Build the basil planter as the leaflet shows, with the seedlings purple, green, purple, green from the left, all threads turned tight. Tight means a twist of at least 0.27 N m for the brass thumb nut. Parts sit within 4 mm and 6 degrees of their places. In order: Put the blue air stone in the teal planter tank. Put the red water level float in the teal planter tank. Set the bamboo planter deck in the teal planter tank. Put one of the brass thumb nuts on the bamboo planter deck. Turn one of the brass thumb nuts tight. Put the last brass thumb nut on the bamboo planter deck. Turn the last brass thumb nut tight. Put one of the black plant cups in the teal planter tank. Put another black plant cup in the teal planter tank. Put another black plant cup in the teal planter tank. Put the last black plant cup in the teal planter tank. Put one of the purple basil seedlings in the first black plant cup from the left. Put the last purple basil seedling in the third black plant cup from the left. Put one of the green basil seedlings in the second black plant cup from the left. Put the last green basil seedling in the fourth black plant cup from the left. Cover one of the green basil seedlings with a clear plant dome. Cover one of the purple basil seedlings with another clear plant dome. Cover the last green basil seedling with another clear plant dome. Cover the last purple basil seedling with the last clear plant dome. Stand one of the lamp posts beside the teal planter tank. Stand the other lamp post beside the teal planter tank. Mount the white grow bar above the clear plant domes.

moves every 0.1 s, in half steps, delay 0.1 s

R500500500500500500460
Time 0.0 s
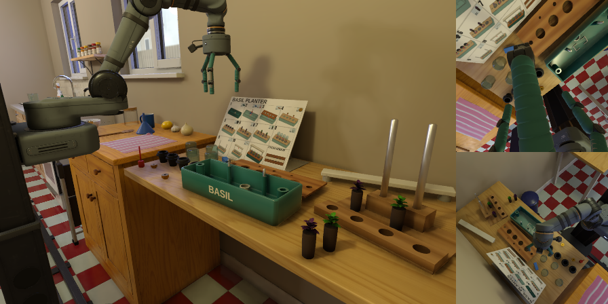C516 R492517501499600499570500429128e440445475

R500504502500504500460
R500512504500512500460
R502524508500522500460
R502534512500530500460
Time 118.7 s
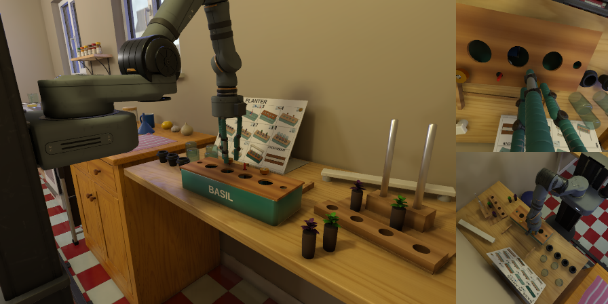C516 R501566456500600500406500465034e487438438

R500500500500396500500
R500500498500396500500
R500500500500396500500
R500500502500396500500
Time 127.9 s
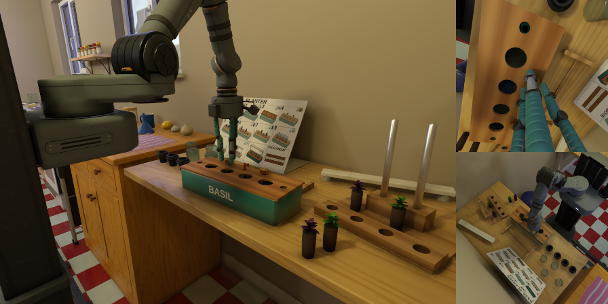C516 R501566456500600500458500591030e486440433

R498500500500466500500
R498500498500488500500
hold
hold
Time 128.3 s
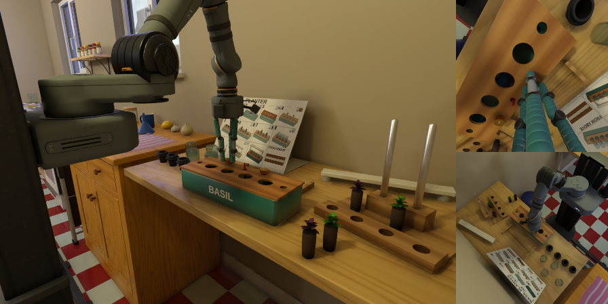C516 R501566457500600500439500579026e486440433

R498500498500526500500
R498500498500554500500
R498500498500582500500e498502498
R500500498500602502500
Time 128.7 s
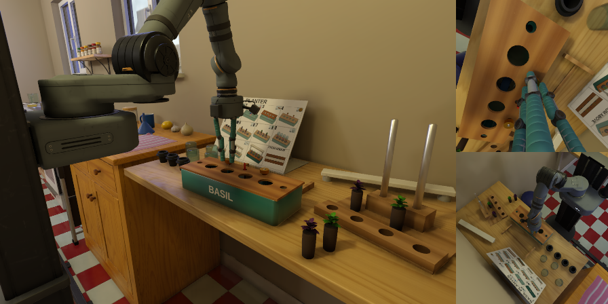C516 R501566457500600500462500592026e486440433

R500500498500610502500
R500500498500612500500
R500500498500612500500
R500500498500610502500
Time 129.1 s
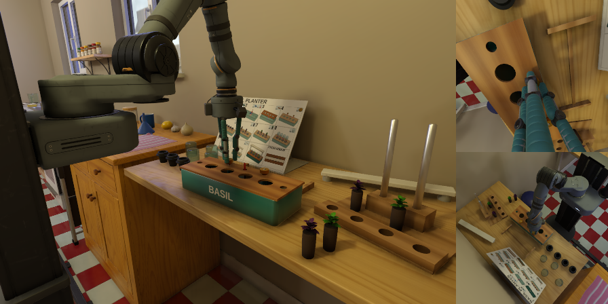C516 R501566457501600500550500586026e486440434

R500500498500610502500
R500500498500610500500
R502500498500610500500
R502500498502610502500e504502496
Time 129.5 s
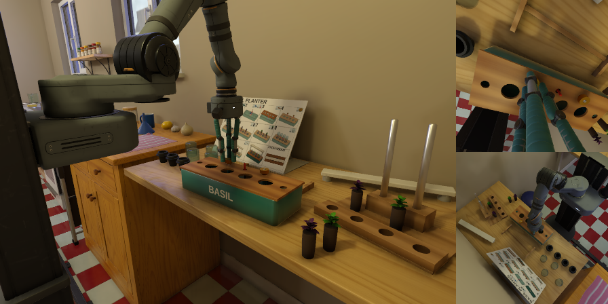C516 R501566457501600499595500532026e486440435

R502500498502610500500
R502500498500610500500
R502500498500610500500
R502500496500612500500
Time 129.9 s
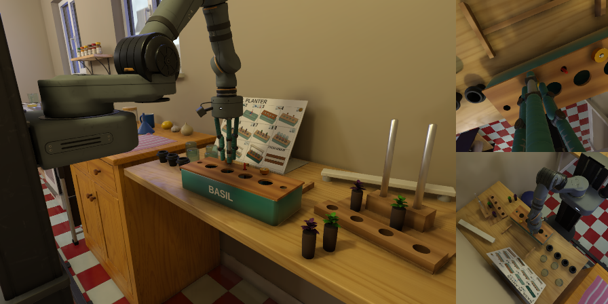C516 R501566457500600499583499444026e487439435

R502500496502612500500
R502500496502610500500
R502500496500610500500e500500498
R502500496500610500500
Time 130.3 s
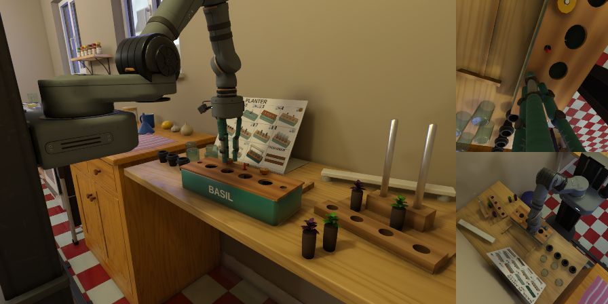C516 R501566457500600500524500403026e487439436

R502500496500610500500
R502500496500610502500
R502500496500610502500
R500500496500610500500
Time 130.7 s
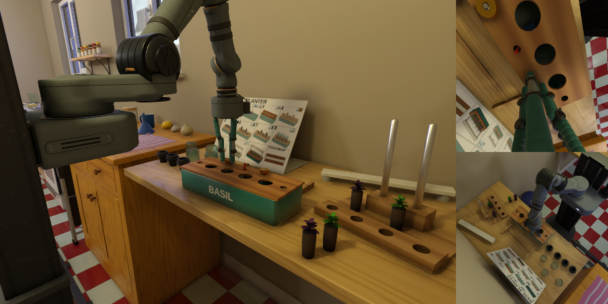C516 R501566457500600500437500422026e487439437

R500500496500610500500
R500500496500606502500
R500500496500580502500
R500500496498554500500
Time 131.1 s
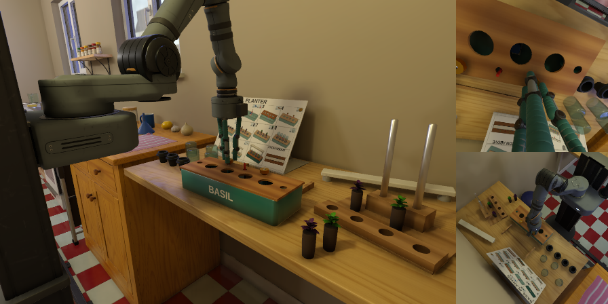C516 R501566457500600500402500479026e487438438

R500500496498540500500
R500500496500536500500
R500500496500536500500
R500500496500538502510
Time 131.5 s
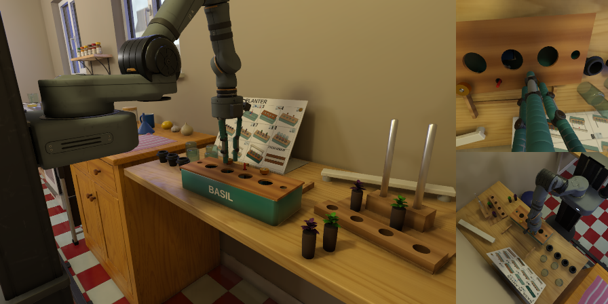C516 R501566457500600500401500513026e487438439

R500500496500546502508e502502496
R500500496500548500500
R500500500500510500500
R500500502500462500500
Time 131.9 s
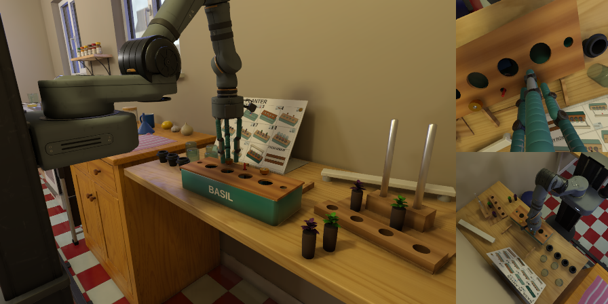C516 R501566456500600500407500536034e487438439

R500500502498424500500
R500500500500402500500
R500500500500394500500
R500500500500392498500
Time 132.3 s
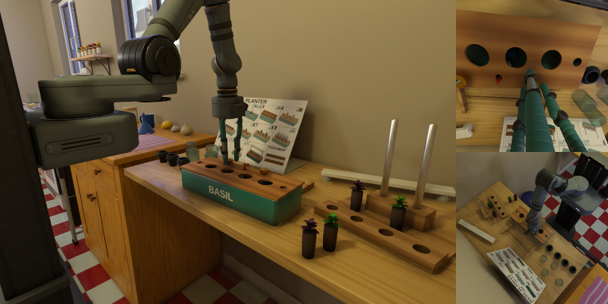C516 R501567456500600500402500481034e487438438

R500500500500392498500
R500500500500392500500
R500500500500392500500
R500500500500392500500
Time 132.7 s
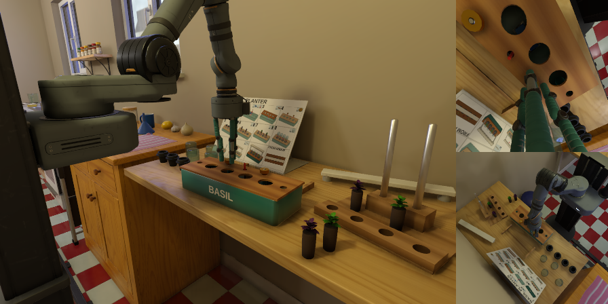C516 R501567456500600500455500411034e487439437

R500500500500392500500
R500500500498392500500
R500500500498392500500
R500500500500392500500
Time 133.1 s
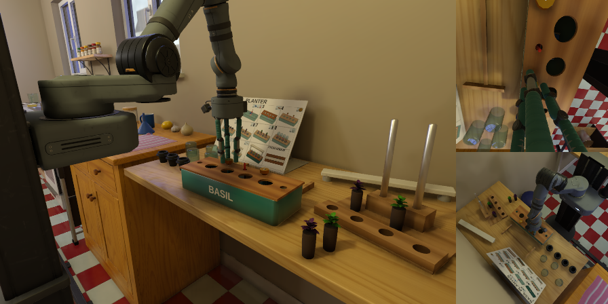C516 R501567456500600499524499403034e487439436

R500500500500392500500
R500500500500392500500
R500500500500392500500
R500500500498394500500
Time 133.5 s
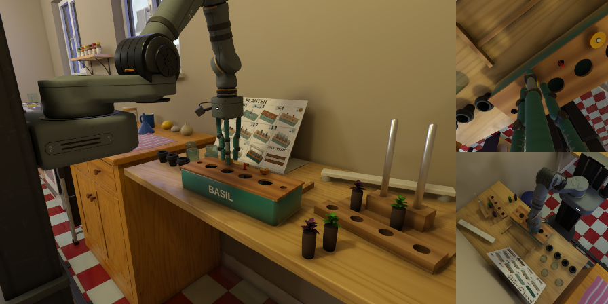C516 R501567456500600500587500450034e487439435

R500500500498392500500
R500500500500392500500
R500500500500394500500
R500500500500392500500
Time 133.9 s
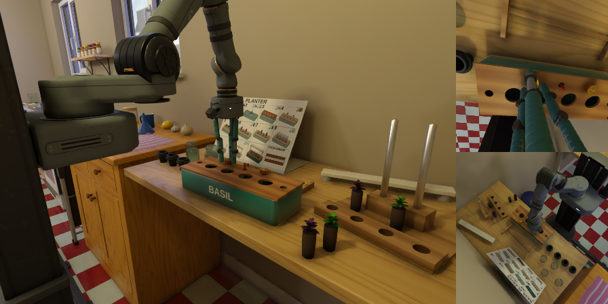C516 R501567456500600500593500537034e487440434

R500500500500390500500
R500500500500392500500
R500500500500392498500
R500500500500392498500
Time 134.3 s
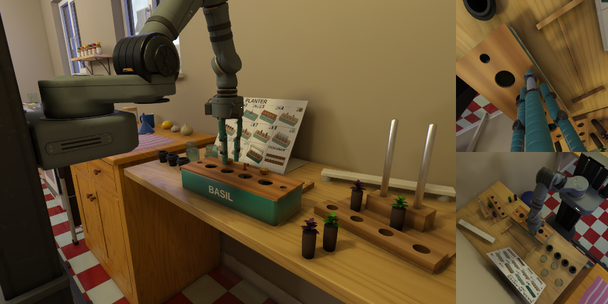C516 R501567456500600500546500589034e487440434

R500500500500392500500
R500500500498396500484
R500500500498412500500
R500500500500434500500
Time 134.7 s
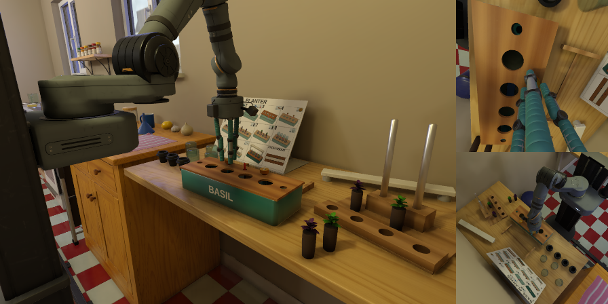C516 R501567457500600499464501593028e486440433

R500500500500464500500
R500500498500488500500
hold
hold
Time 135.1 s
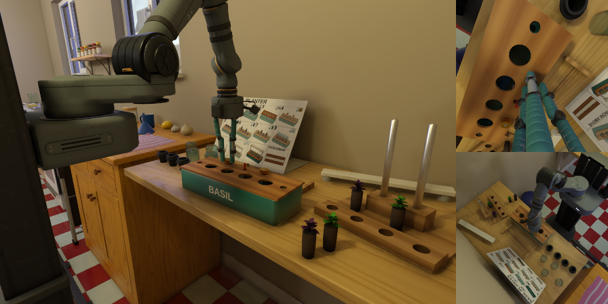C516 R501567457500600499449500586026e486440433

R500500498500526500500
R500500498500554500500
R500500498500578500500e500502498
R500500498500596500500
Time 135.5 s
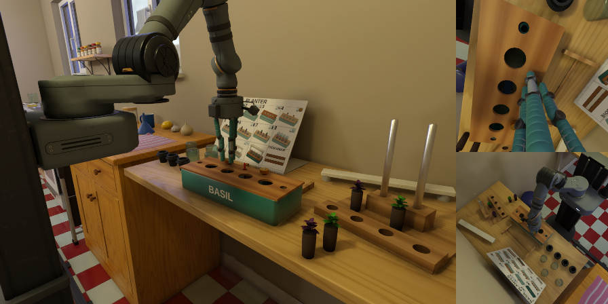C516 R501567457500600499473501596026e486440433

R500500498500606500500
R500500498500608500500
R500500498500608500500
R500500498500606500500
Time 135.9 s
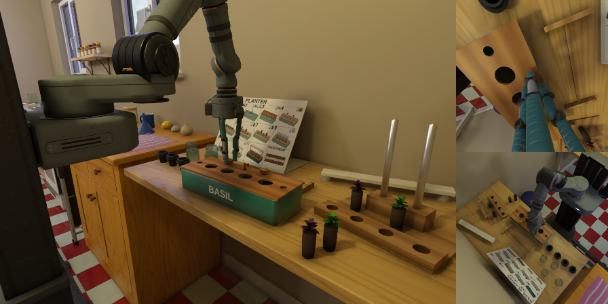C516 R501567457500600499549501587026e486440434

R502500498500608500500
R502500498502608500500
R502500498502608500500e500500494
R502500498500606500500
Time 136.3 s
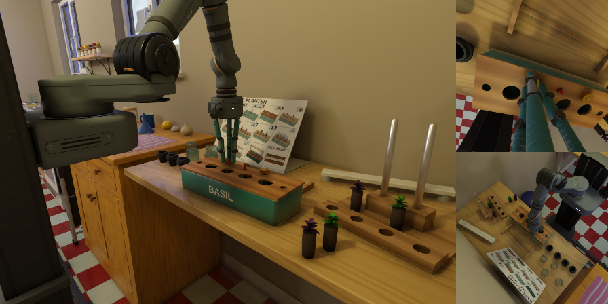C516 R501567457500600499597500526026e487440435

R502500496500608500500
R502500496502608500500
R502500496502608500500
R502500496500606500500
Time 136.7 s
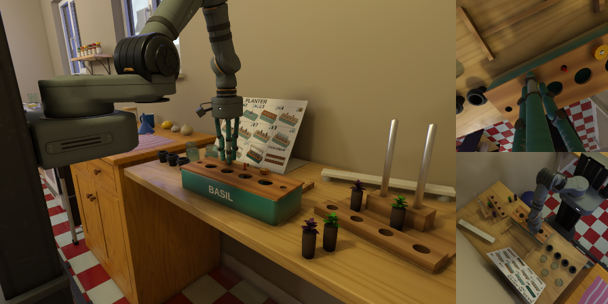C516 R501567457500600500586499449026e486440435

R502500496500608502500
R502500496500608502500
R502500496500608500500
R502500496500602500500
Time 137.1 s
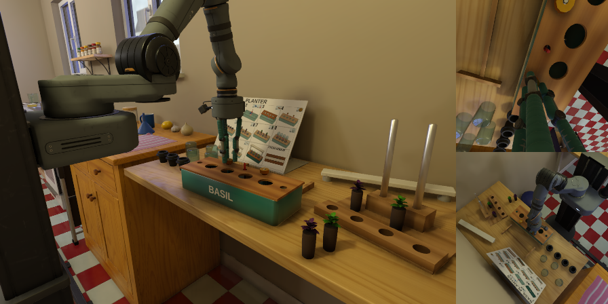C516 R501567457500600500523500403026e487439436

R500500496500578500500
R500500496500550500500
R500500496500538500500
R500500496500536500500
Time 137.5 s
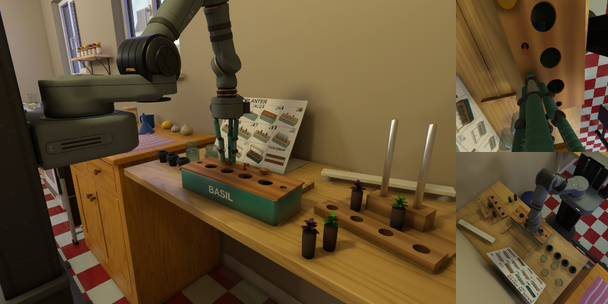C516 R501567457500600500471500404026e487439437

R500500496500536500500e500502496
R500500496500540500500
R500500496500564500500
R500500496500590502500
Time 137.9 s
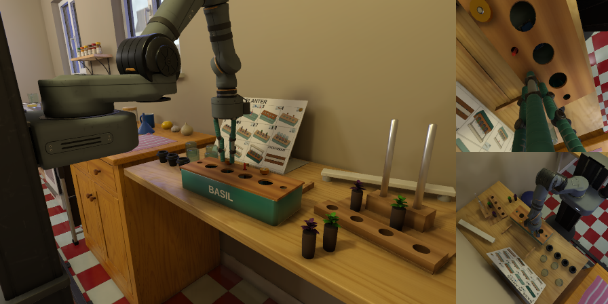C516 R501567457500600500443500418026e487439437

R500500496500604502500
R500500496500606500500
R500500496500606500500
R500500496500604500510
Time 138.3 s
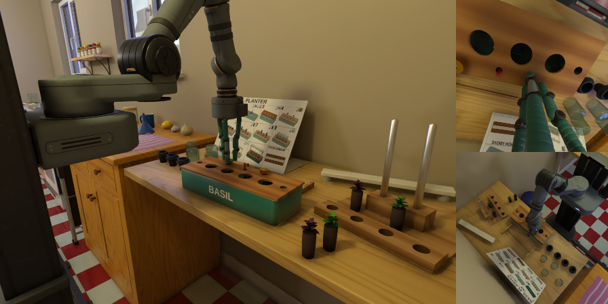C516 R501567457500600500402500480026e487438438

R500500496500588500508
R500500500500562500500e498500498
R500500502500512500500
R500500500500464500500
